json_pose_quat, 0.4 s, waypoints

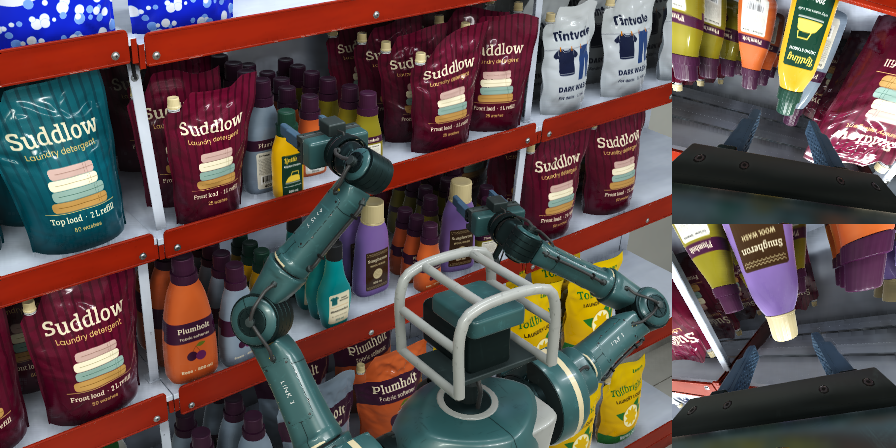R 445 -381 1251, 96 -28 0, 28 96 0, 75. L 407 74 1533, 100 -8 0, 8 100 -1, 64. Base. Camera -830 854 2121, 73 -50 -47, -56 -83 0
{"right": {"position": [0.445, -0.381, 1.251], "rotation": [0.702, 0.097, 0.699, -0.099], "gripper": 0.075}, "left": {"position": [0.407, 0.074, 1.533], "rotation": [0.708, 0.023, 0.706, -0.030], "gripper": 0.064}, "base": [0.000, 0.000, 0.000]}

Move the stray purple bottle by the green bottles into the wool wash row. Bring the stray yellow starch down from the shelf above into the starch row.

{"right": {"position": [0.510, -0.399, 1.252], "rotation": [0.701, 0.103, 0.699, -0.099]}, "left": {"position": [0.472, 0.074, 1.534], "rotation": [0.708, 0.022, 0.705, -0.023]}}
